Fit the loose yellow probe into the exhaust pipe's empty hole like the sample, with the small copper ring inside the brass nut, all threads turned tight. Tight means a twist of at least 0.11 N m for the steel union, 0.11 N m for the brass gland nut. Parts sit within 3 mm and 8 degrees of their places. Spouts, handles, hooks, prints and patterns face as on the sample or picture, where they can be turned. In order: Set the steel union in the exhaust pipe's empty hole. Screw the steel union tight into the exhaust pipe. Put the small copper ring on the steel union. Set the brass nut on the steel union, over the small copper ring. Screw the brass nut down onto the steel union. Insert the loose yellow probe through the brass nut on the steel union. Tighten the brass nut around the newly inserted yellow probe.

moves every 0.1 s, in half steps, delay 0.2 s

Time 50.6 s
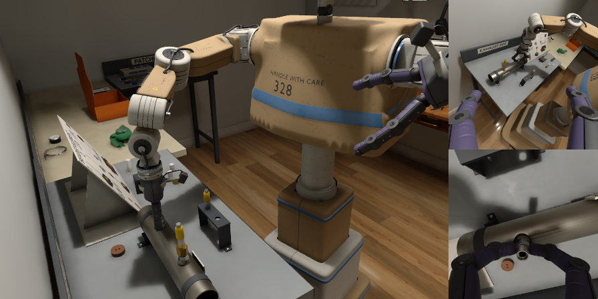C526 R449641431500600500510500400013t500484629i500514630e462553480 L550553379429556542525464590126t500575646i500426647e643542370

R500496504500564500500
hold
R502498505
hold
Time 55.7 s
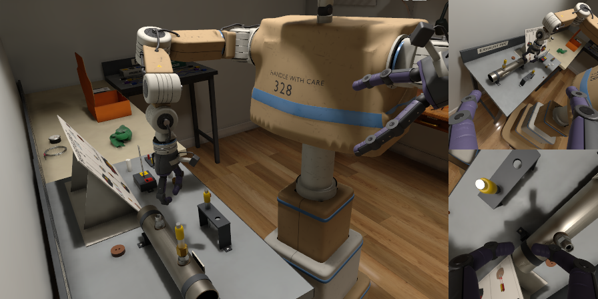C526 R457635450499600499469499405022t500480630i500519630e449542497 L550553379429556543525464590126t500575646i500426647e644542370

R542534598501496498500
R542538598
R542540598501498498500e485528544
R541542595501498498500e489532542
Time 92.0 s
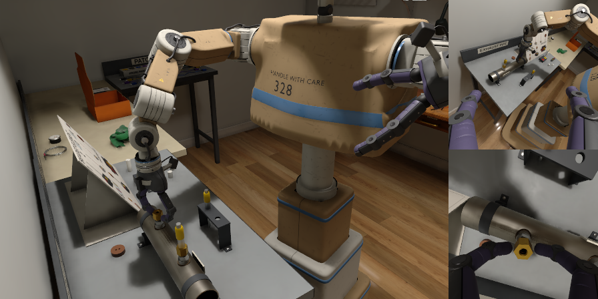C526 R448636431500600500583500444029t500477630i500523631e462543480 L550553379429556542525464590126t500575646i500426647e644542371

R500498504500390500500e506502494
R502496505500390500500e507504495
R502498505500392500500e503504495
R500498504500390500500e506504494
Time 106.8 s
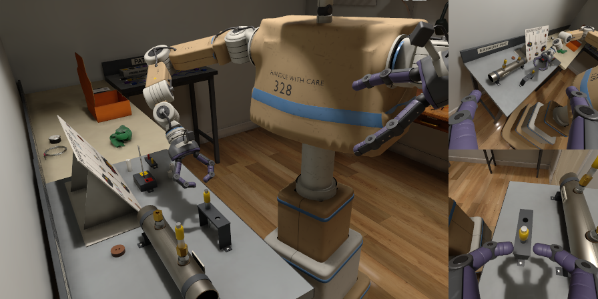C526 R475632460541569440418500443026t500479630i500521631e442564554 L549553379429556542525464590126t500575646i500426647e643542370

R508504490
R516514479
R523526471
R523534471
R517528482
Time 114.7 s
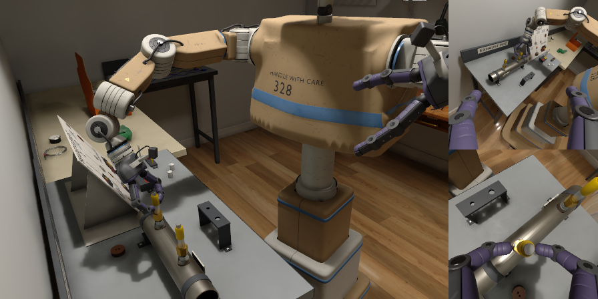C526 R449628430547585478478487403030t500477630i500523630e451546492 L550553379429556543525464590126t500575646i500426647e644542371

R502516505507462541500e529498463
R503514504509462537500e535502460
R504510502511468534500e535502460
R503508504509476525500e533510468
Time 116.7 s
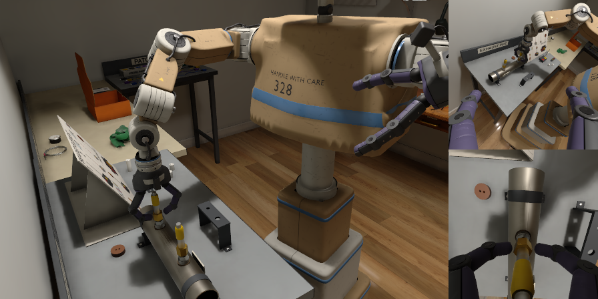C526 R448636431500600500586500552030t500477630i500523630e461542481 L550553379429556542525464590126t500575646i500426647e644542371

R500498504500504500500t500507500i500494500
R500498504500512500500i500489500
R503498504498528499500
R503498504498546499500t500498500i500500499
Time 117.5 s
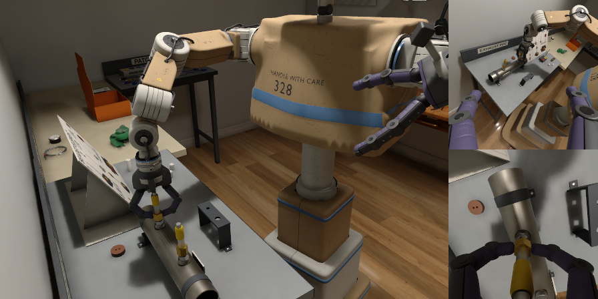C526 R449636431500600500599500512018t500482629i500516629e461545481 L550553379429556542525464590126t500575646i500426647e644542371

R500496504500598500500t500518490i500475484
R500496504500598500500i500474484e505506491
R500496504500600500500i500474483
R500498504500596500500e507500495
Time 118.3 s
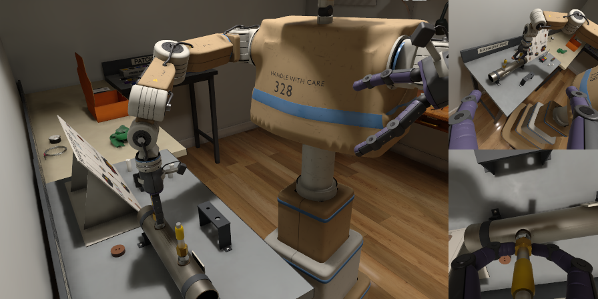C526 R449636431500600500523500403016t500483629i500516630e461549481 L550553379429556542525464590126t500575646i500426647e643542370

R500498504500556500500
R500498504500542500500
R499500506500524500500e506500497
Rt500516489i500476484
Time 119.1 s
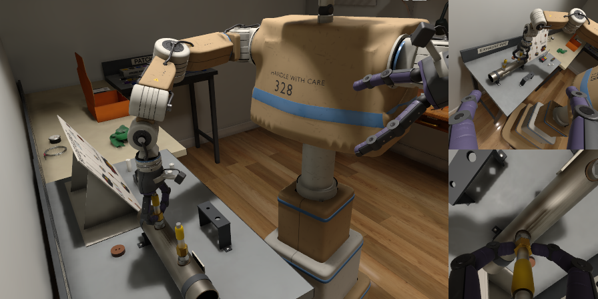C526 R449636431500600500470500405018t500482631i500517631e461548481 L550553379429556542525464590126t500575646i500426647e643542370

Rt500499500i500501500
Rt500497500i500503500
R502496505t500495500i500505500
R502484505t500484501i500517501
R503466504t500482507i500522508
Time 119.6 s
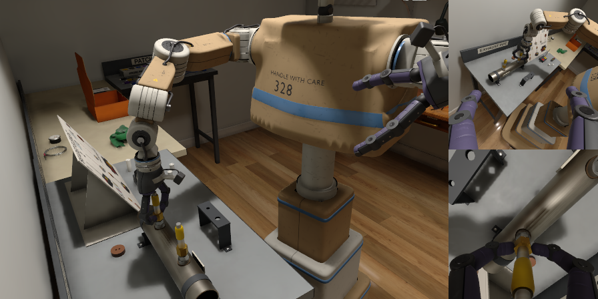C526 R448636431500600500469500405022t500481631i500519631e461548481 L549553379429556543525464590126t500575646i500426647e643542370

R503440504t500486507i500516508e502456501
R503420506i500507505e507434504
R502416508500500500500t500499501e508436507
R503426511497500501500e504448509
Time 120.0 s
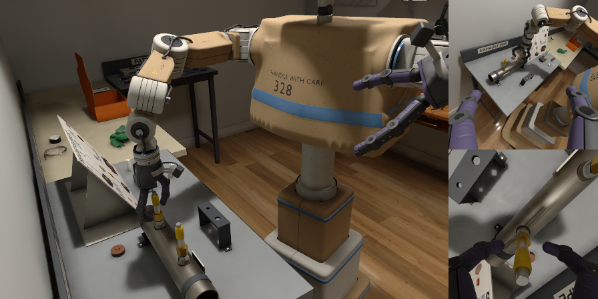C526 R448630431500600500468500405058t500463636i500538637e461543481 L550553379429556543525464590126t500575646i500426647e644542371

R509440521493500505500e482450538
R518454535484500509500e458456568
R528464549474500515500t500499501
R534470559469500519500
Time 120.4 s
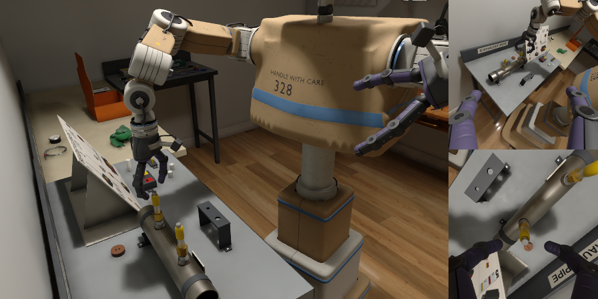C526 R449614432498600497468497405060t500462637i500539638e459530487 L550553378429556543525464590126t500575646i500426647e644542371

R538476564465500522500
R540484561466500520500
R537488554466498520500
R528492545469498519500
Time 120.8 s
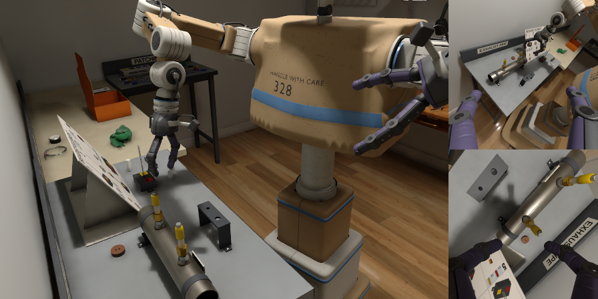C526 R455607443484595475470471409061t500461638i500539638e448524508 L550553379429556543525464590126t500575646i500426647e644542371

R520494534474500513500e500492513
R513496523485500507500e505484503
hold
R503498506499500502500
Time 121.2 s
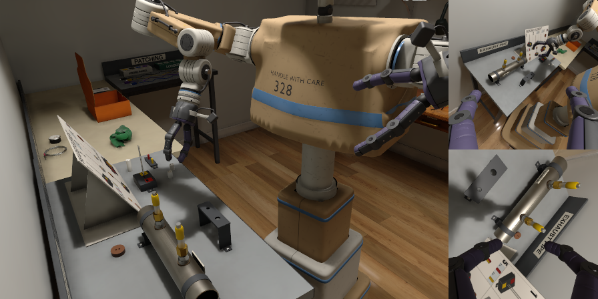C526 R461605451472584454476447419061t500461638i500539638e445523515 L550553379429556543525464590126t500575646i500426647e643542370

hold
hold
hold
hold
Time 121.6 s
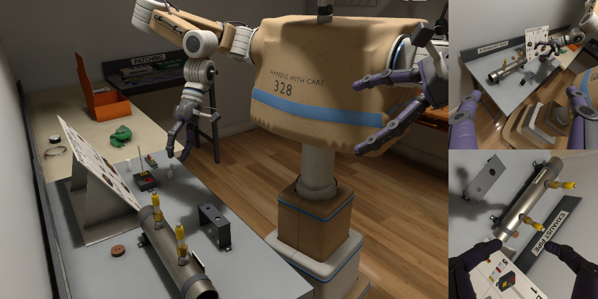C526 R462605453470582451477444420061t500461638i500539638e446522515 L550553379429556543525464590126t500575646i500426647e643542370

hold
R499498502
hold
hold
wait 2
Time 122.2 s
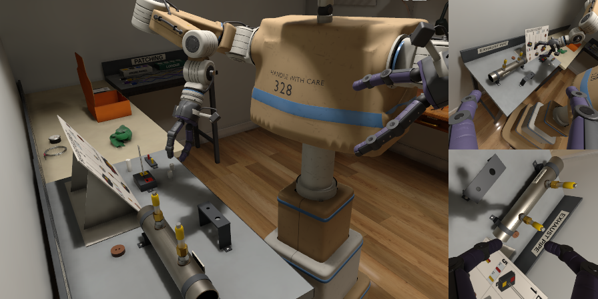C526 R461605452470582451477444420061t500461638i500539638e446522515 L550553379429556542525464590126t500575646i500426647e644542371

R501498503
hold
hold
hold
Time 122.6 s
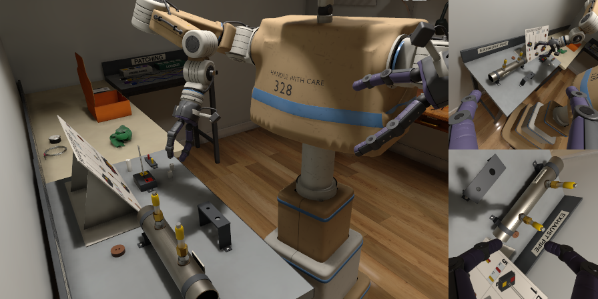C526 R461605452470582451477444420061t500461638i500539638e446522515 L550553379429556542525464590126t500575646i500426647e644542371

hold
hold
hold
hold
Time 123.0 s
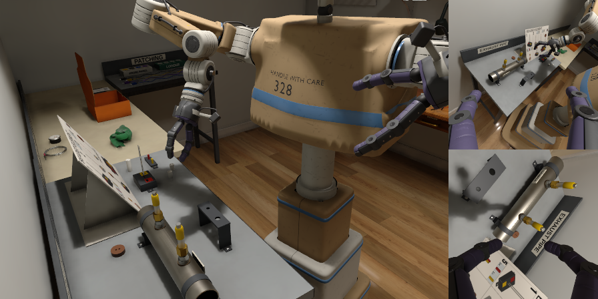C526 R461605452470582451477444420061t500461638i500539638e446522515 L550553379429556542525464590126t500575646i500426647e644542371

done
